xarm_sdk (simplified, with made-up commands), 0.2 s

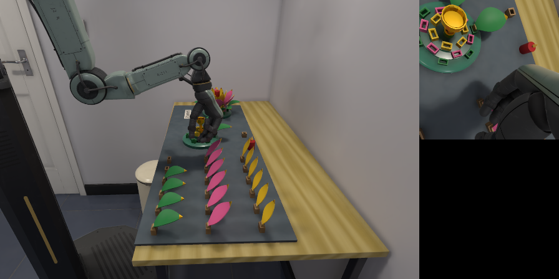R 399 -204 120, -57 -9 -82, 81 -19 -55, 24, tips 20 34 149, 31 77 150, 8 77 150, -13 49 79. Base. Camera -52 -815 509, 56 68 -47, 77 -64 0
arm.set_servo_cartesian([398.8, -204.1, 119.9, -146.2, 10.5, 83.5])
arm.set_gripper_position(176)
arm.move_thumb(19.6, 34.5, 148.8)
arm.move_index(30.8, 77.4, 150.1)
arm.move_middle(8.3, 77.5, 150.3)
arm.move_ring(-13.3, 48.6, 79.5)
base.move(0.0, 0.0, 0.0)

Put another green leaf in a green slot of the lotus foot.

arm.set_servo_cartesian([355.4, -236.5, 110.1, -144.5, 10.4, 77.3])
arm.set_gripper_position(179)
arm.move_thumb(19.6, 34.7, 148.8)
arm.move_index(30.8, 78.2, 150.1)
arm.move_middle(8.3, 77.2, 150.3)
arm.move_ring(-13.2, 48.6, 79.6)
